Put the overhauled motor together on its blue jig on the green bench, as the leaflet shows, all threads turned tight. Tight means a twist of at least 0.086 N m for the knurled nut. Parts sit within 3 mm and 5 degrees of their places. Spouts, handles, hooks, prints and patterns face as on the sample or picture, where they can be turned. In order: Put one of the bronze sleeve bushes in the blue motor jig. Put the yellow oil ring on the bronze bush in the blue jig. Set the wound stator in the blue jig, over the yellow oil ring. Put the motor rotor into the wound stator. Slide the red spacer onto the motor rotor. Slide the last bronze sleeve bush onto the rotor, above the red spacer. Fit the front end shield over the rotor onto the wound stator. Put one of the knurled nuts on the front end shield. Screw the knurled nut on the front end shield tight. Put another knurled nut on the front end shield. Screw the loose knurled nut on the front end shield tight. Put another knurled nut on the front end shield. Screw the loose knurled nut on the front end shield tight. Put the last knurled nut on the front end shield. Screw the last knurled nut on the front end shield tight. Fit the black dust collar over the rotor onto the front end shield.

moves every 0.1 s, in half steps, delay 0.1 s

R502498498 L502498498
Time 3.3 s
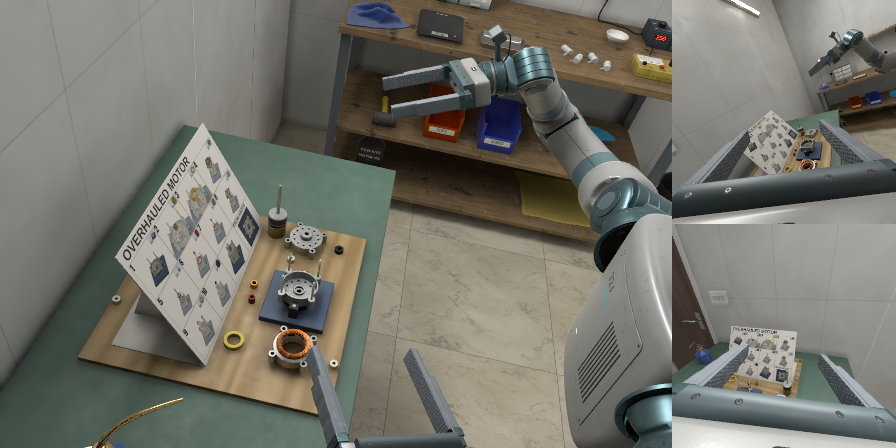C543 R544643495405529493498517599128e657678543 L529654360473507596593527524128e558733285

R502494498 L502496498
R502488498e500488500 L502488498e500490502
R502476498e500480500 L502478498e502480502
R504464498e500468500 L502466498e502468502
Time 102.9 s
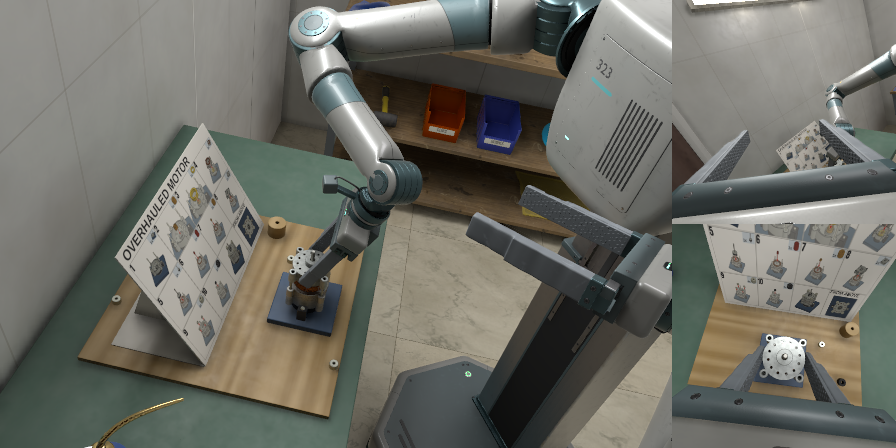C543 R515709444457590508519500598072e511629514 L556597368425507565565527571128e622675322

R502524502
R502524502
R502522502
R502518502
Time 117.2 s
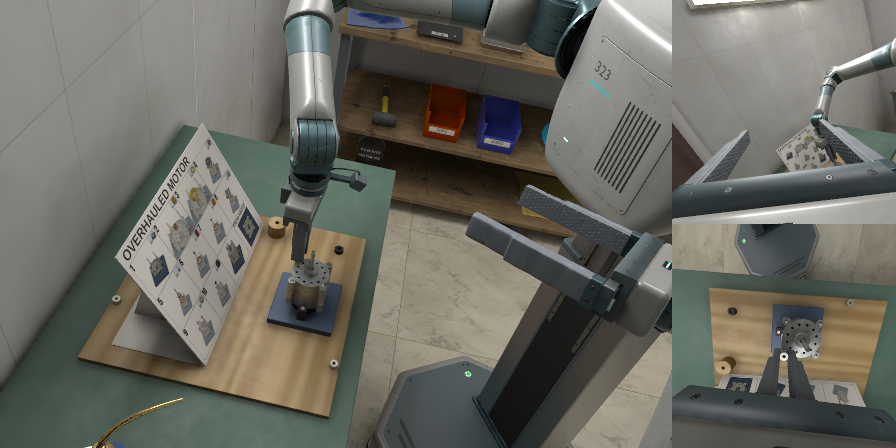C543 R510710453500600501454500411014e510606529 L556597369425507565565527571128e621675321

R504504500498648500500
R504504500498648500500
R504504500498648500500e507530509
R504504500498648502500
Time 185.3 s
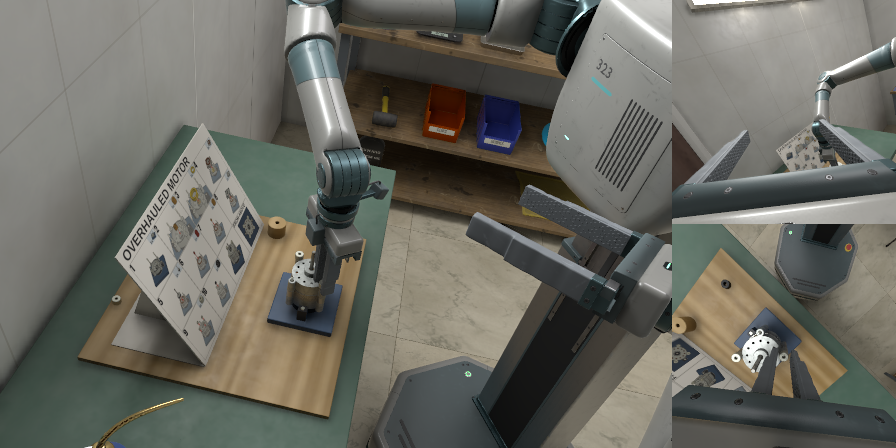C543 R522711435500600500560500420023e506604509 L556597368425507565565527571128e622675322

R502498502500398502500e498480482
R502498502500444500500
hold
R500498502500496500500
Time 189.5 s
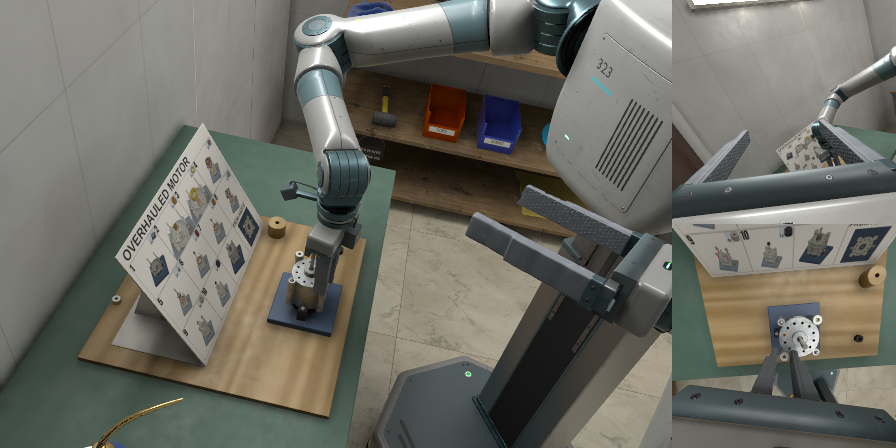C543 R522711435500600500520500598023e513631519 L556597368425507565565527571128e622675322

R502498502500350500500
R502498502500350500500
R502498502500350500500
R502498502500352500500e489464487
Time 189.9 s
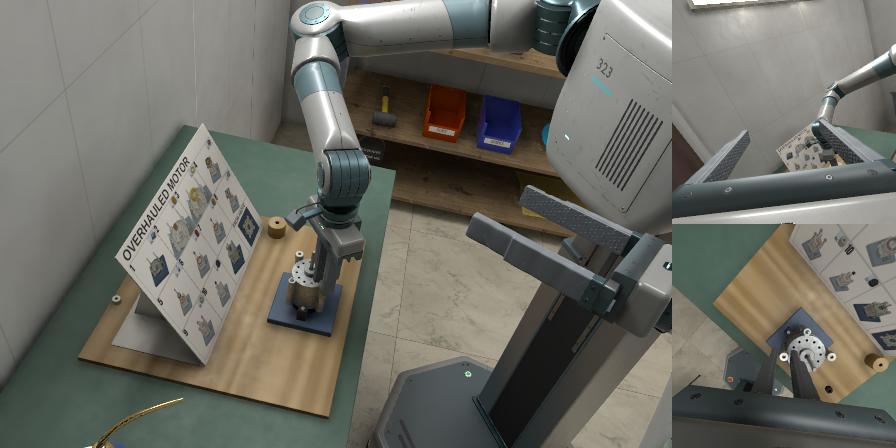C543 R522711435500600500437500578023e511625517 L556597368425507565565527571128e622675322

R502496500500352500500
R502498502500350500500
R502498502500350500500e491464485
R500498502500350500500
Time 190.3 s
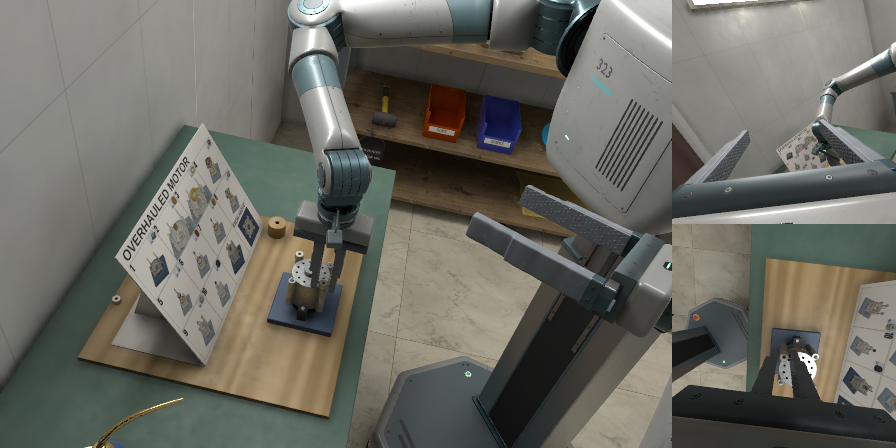C543 R522711435500600500400500501023e509619516 L556597368425507565565527571128e622675322

R500498502502350500500
R502498502502352500500
R502498502500352500500e492464483
R502498502500350500500
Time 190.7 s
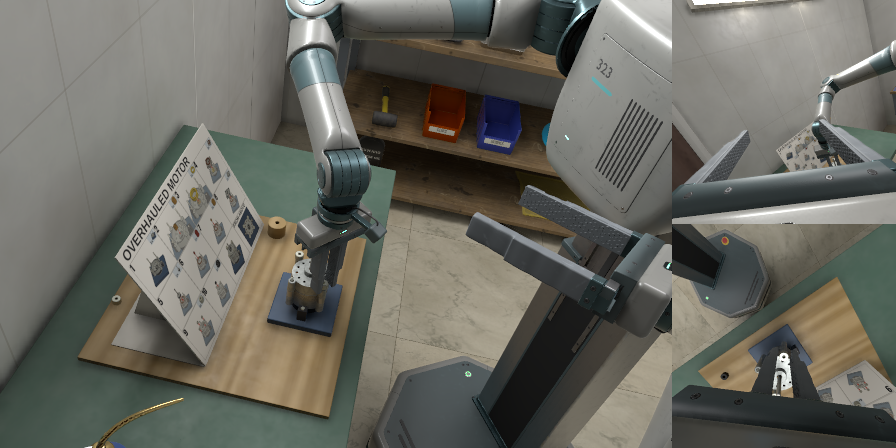C543 R522711435500600500435500424023e508613513 L556597368425507565565527571128e622675322

R502498502500350500500
R502498502502350500500
R502498502502352500500e494466482
R500498502500352500500
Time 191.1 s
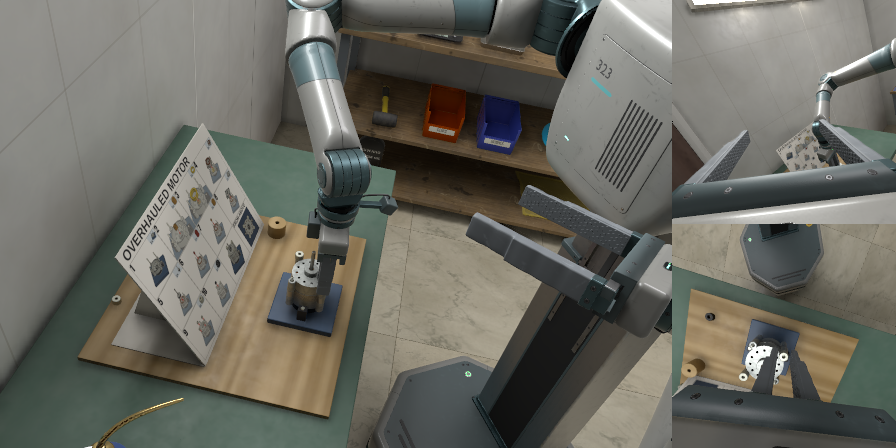C543 R522711435500600500517500402023e507607510 L556597368425507565565527571128e622675322

R500498500500350500500
R502498500500358500500
R502498502500398500500
hold
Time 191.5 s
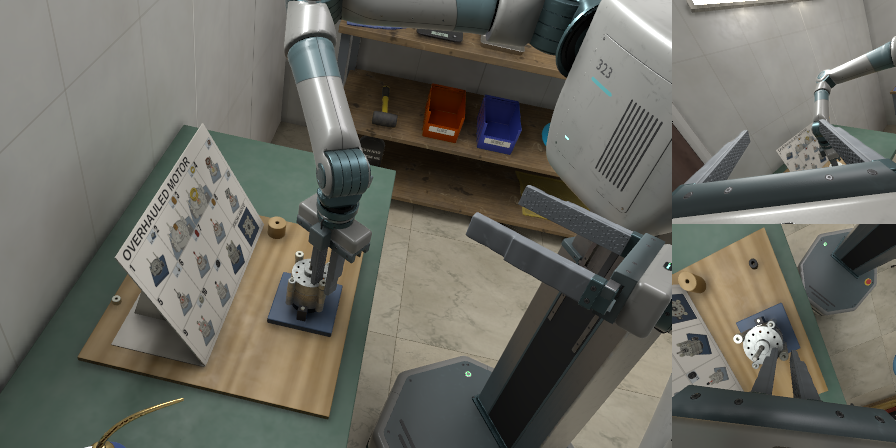C543 R522711435500600500586500448023e506603508 L556597368425507565565527571128e622675322

hold
hold
hold
R502498502500548500487e500504500
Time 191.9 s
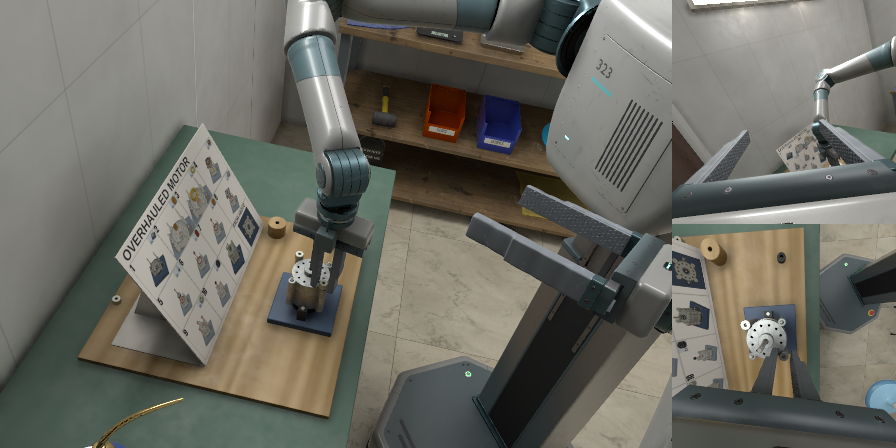C543 R522711435500600500592500461023e506602508 L556597368425507565565527571128e622675322

R502498502500598500500
R502498502500636500500
R502498502500646500500
R502498502500650500500e503530514
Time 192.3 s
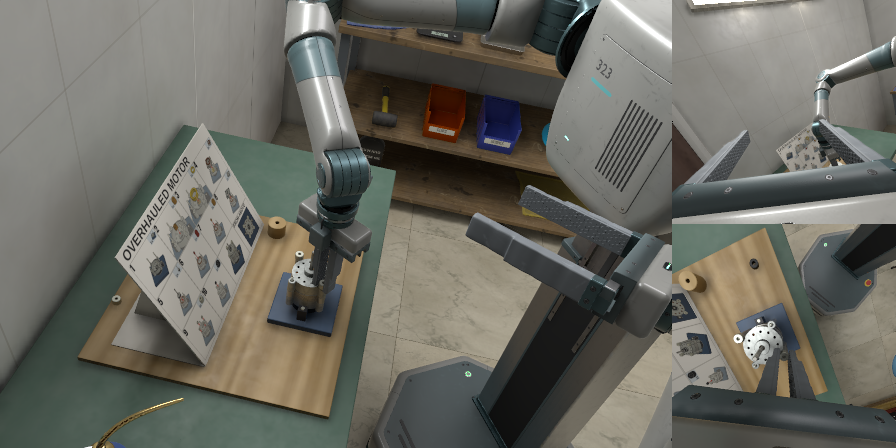C543 R522711435500600500558500419015e506606510 L556597368425507565565527571128e622675322

R502498502500650500494
R502498500500650500500
R502498500500650500500
R502498502500650500500e507534509
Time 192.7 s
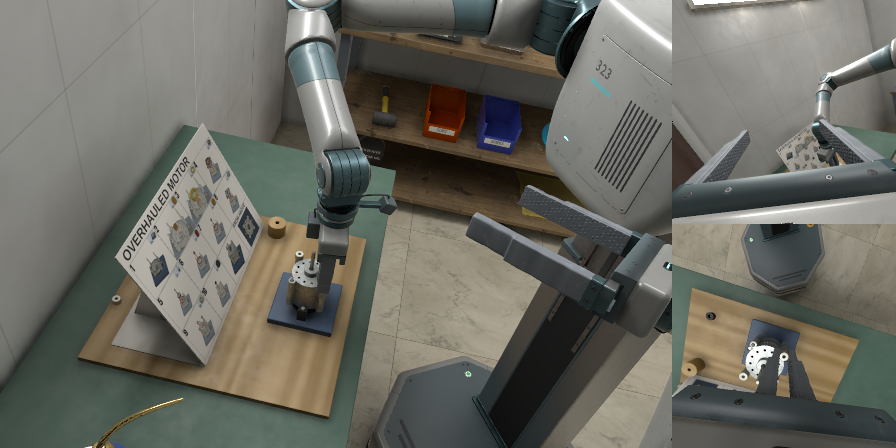C543 R522711435500600500475500403015e507611512 L556597368425507565565527571128e622675322

R502498502500650500500
R502498502498650500500
R502498502498650500500e507532513
R502498502498650500500
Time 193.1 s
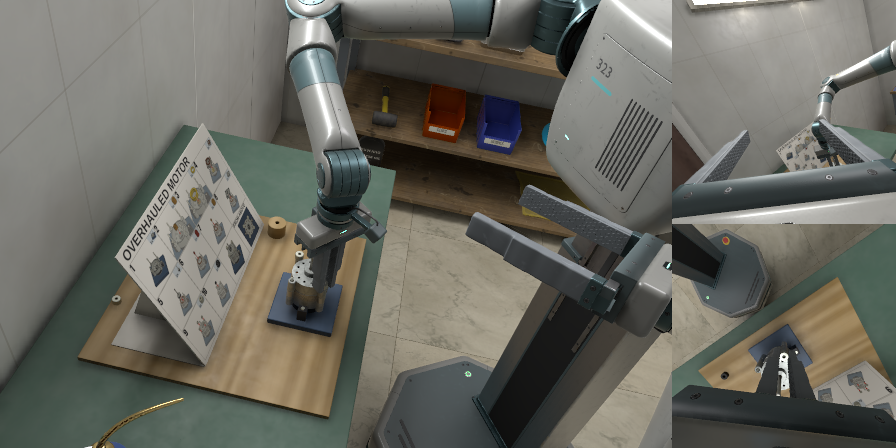C543 R522711435500600500409500458015e509617515 L556597368425507565565527571128e622675322

R502498500498650500500
R502498500500650500500
R502498500500642500500e509532507
R502498502500600500500
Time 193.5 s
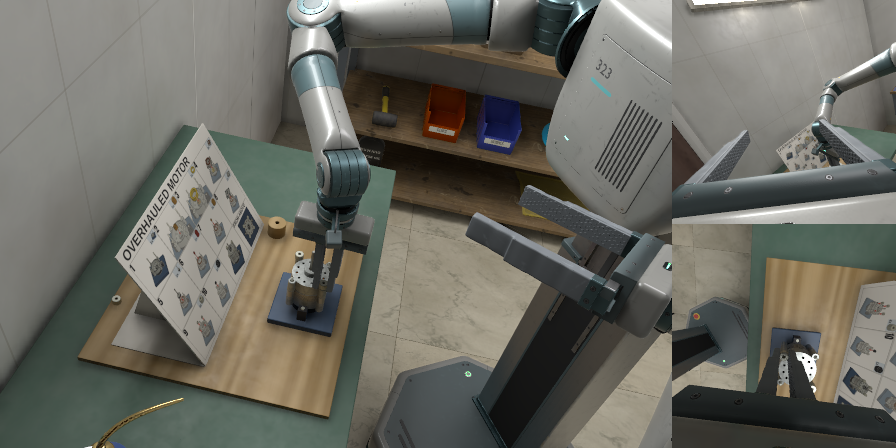C543 R522711435500600500410500543015e510623517 L556597369425507565565527571128e622675322

R502498502500554500500
hold
hold
hold
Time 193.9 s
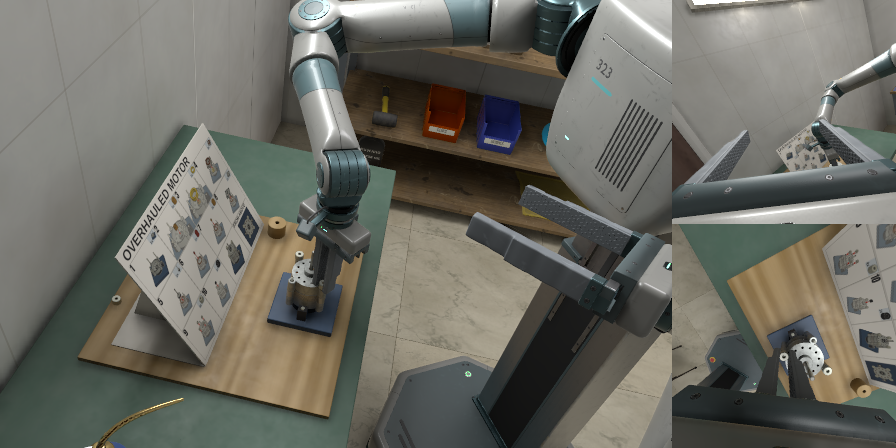C543 R522711435500600500429500571015e510624517 L556597368425507565565527571128e622675322

hold
R502498502500548500500
R502498502500598500500
R502498502498636500500
R502498502500640500500e511532507
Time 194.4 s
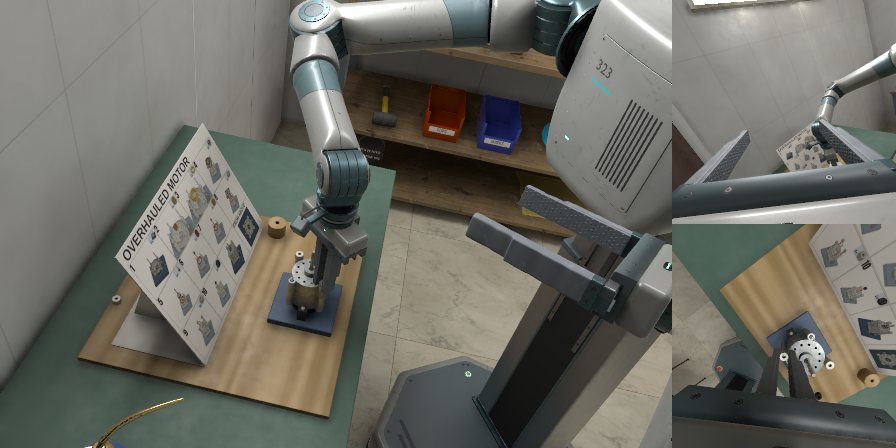C543 R522711435500600500456500590015e512628518 L556597368425507565565527571128e622675322

R502498502500602500500
hold
R502498500500518502500
hold
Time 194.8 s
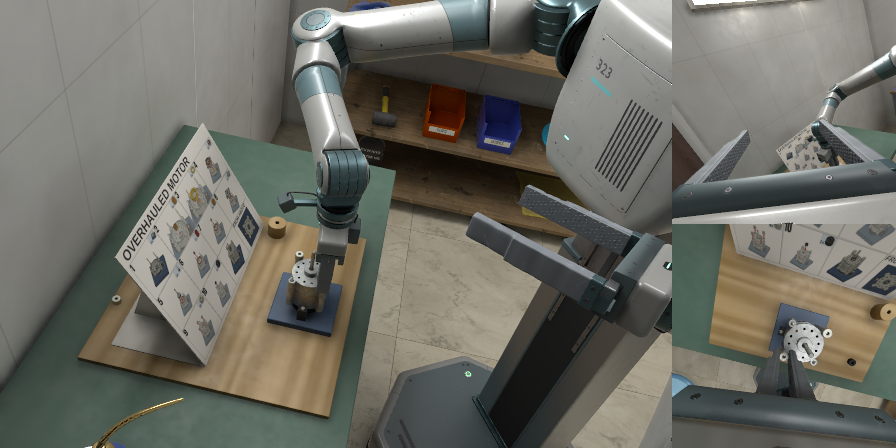C543 R522711435500600500510500600015e513630519 L556597368425507565565527571128e622675322

hold
hold
R502498502500548500500
R502498502498594500500
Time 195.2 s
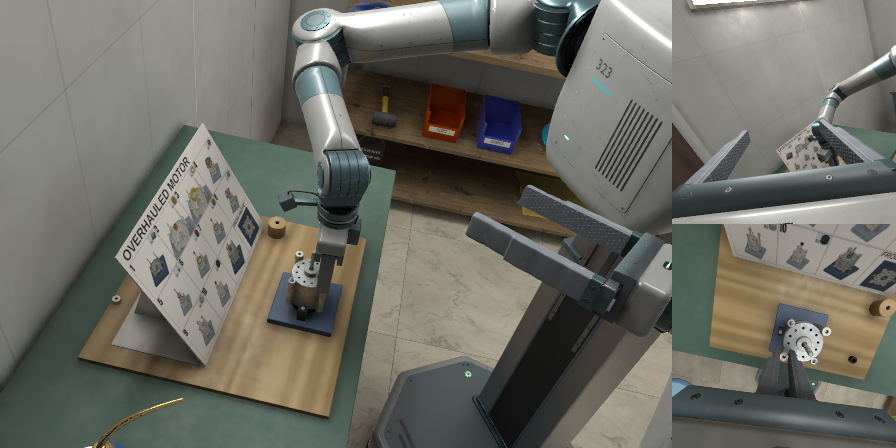C543 R522711435500600500511500599015e513631518 L556597369425507565565527571128e622675322

R502498502498632500500
R502498502498634500500e514536505
R502498502498598500500
hold
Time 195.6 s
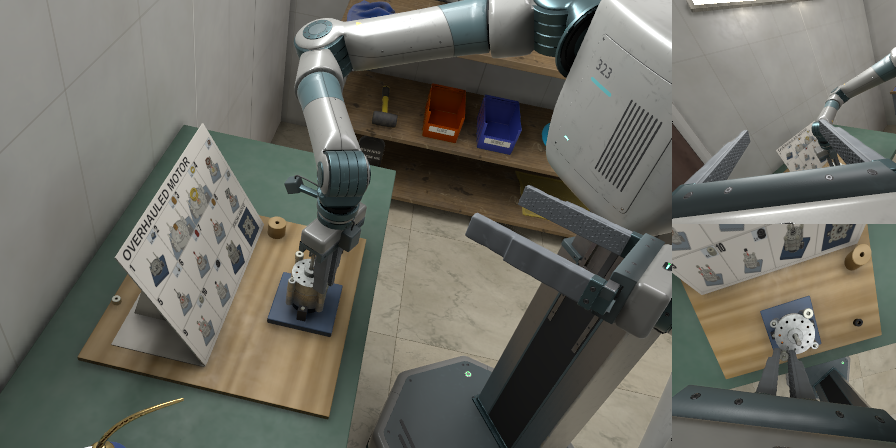C543 R522711435500600500573500568015e515637519 L556597368425507565565527571128e622675322

R502498500500518500500
hold
hold
hold
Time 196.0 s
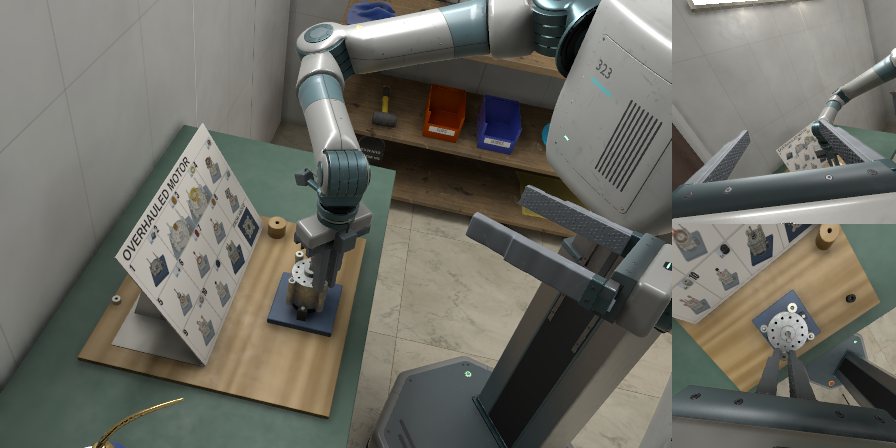C543 R522711435500600500582500557015e515637519 L556597369425507565565527571128e622675322

hold
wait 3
R502498500500450500510
R502498500500402500508
R502498500500364500500
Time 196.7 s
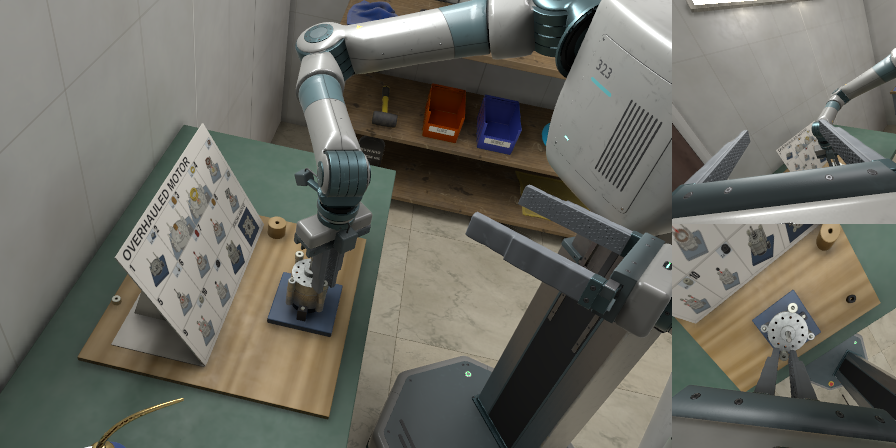C543 R522711435500600500574500568025e515636519 L556597369425507565565527571128e622675322

R502498502500354500500e483456494
R502498502500352500500
R502498502500352500500
R502498502500350500500
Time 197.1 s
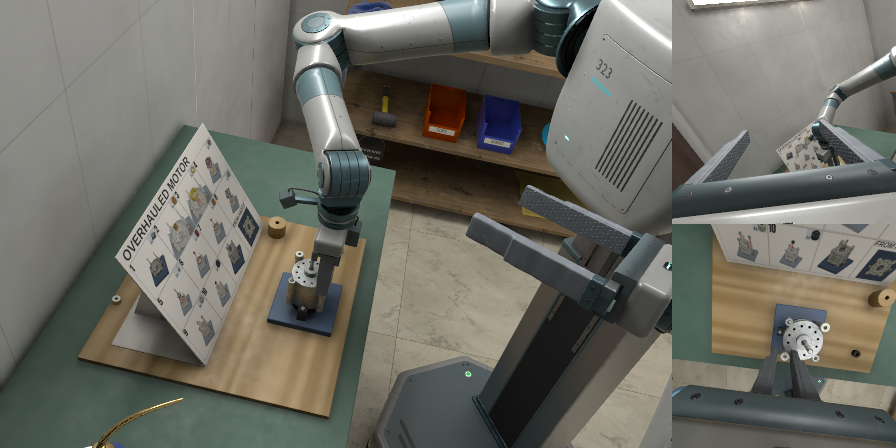C543 R522711435500600500498500600023e512629518 L556597368425507565565527571128e622675322

R502498502500350500500
R502498502500350500500e487458487
R502498502502352500500
R500496500500352500500
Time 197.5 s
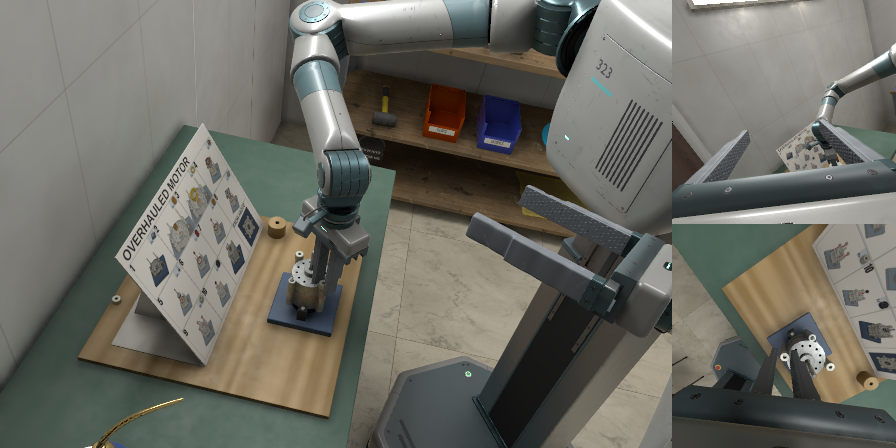C543 R522711435500600500422500562023e510623516 L556597369425507565565527571128e622675322

R502498502500350500500
R502498502500350500500
R502498502500350500500e491462485
R502498502500350500500
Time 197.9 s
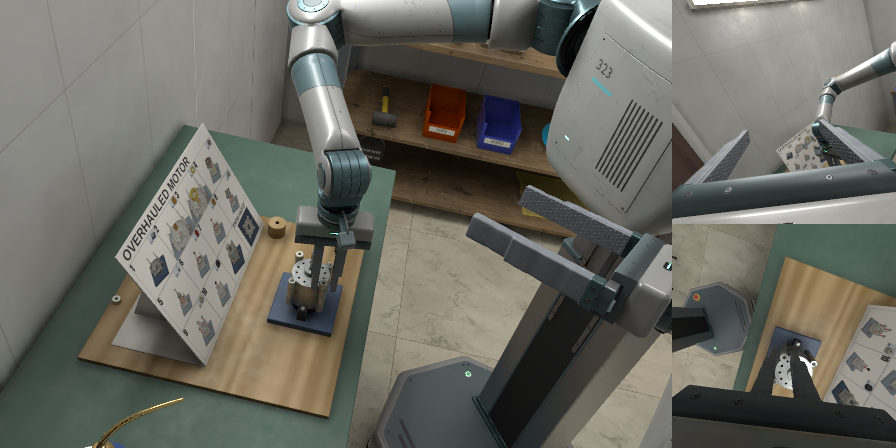C543 R522711435500600500402500479023e508617514 L556597368425507565565527571128e622675322

R500498502500352500500
R502498502500352500500
R502498502502350500500e492464481
R502498502502350500500
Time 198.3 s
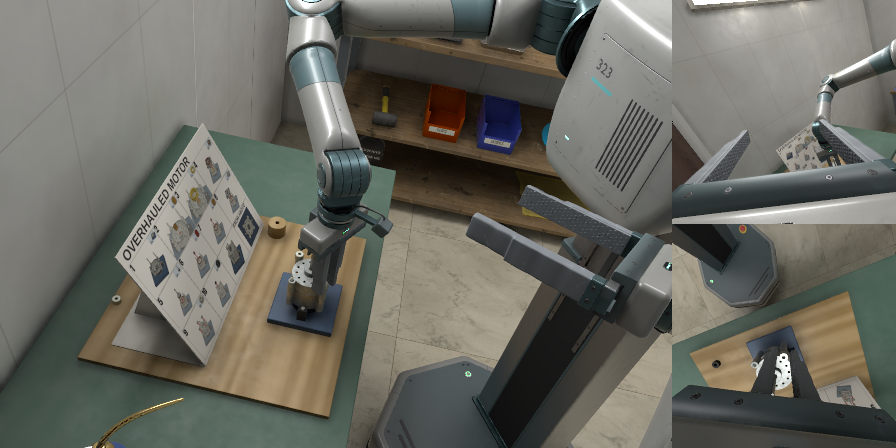C543 R522711435500600500453500412023e507611512 L556597368425507565565527571128e622675322

R502498502502350500500
R500498502500352500500
R500498500500350500500e496470480
R502498502500350500500
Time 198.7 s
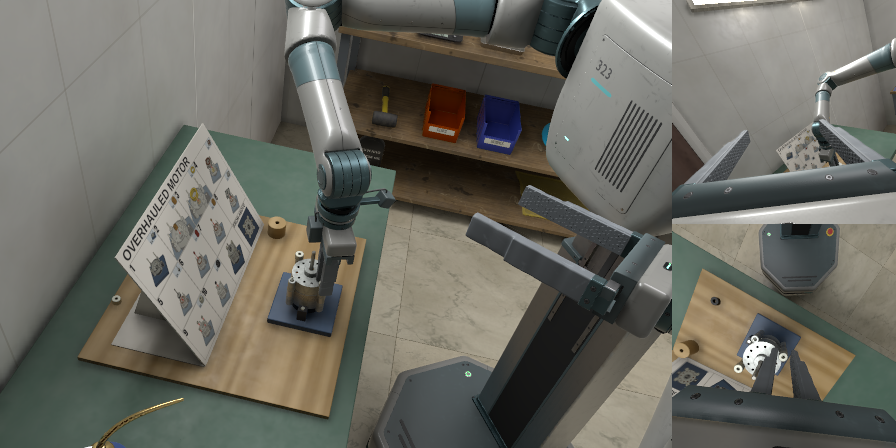C543 R522711435500600500538500408023e506606510 L556597368425507565565527572128e622675322

R502498502500358500500
R502498502500400500500
hold
R500498502500482500500
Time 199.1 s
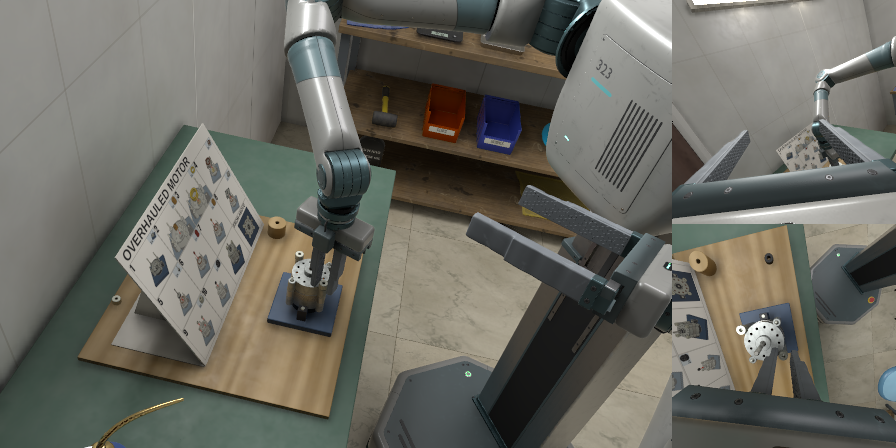C543 R522711435500600500590500457023e506602507 L556597368425507565565527571128e622675322

hold
hold
R502498502
hold
R502498502500508500486
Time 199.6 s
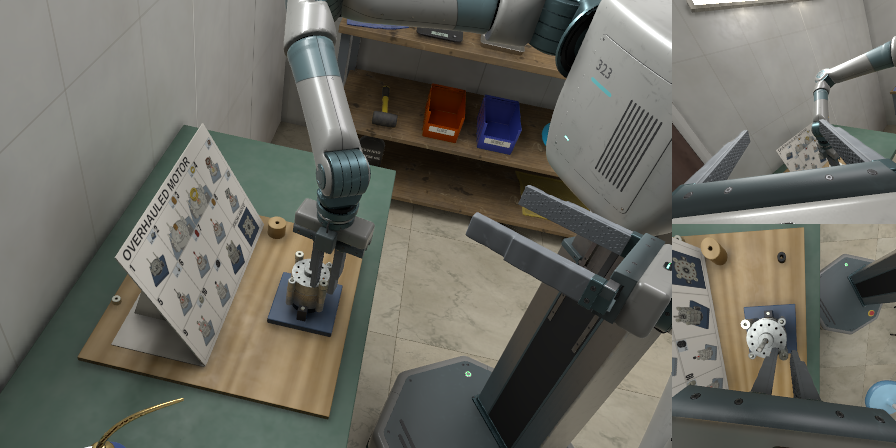C543 R522711435500600500592500461023e506602507 L556597368425507565565527571128e622675322

R502498502500550500500e500504502
R504498500500596500500
R504498500500632500500
R504498500500646500500
